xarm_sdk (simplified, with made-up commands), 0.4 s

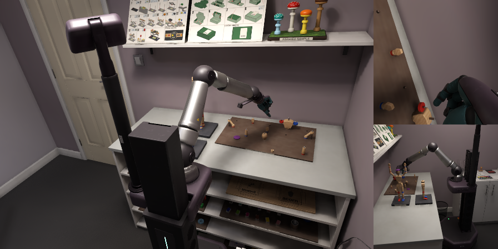R 701 -271 152, 13 -55 -83, 98 22 1, 26, tips 15 18 124, 15 76 126, 6 44 74, -10 41 66, -21 39 60. Base. Camera -644 -399 859, 77 39 -50, 39 -91 -10
arm.set_servo_cartesian([700.9, -270.8, 152.1, 179.4, 34.2, 102.2])
arm.set_gripper_position(234)
arm.move_thumb(14.8, 18.1, 124.2)
arm.move_index(15.3, 75.5, 125.5)
arm.move_middle(6.1, 43.6, 73.9)
arm.move_ring(-9.8, 40.5, 66.1)
arm.move_little(-21.4, 38.7, 59.7)
base.move(0.0, 0.0, 0.0)

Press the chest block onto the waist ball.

arm.set_servo_cartesian([767.5, -362.3, 122.0, 180.0, 42.5, 89.6])
arm.set_gripper_position(237)
arm.move_thumb(15.0, 18.5, 124.2)
arm.move_index(15.2, 75.6, 125.5)
arm.move_middle(6.0, 43.9, 74.0)
arm.move_ring(-9.9, 40.3, 65.5)
arm.move_little(-21.2, 38.7, 59.8)
base.move(-0.1, 0.2, 0.0)
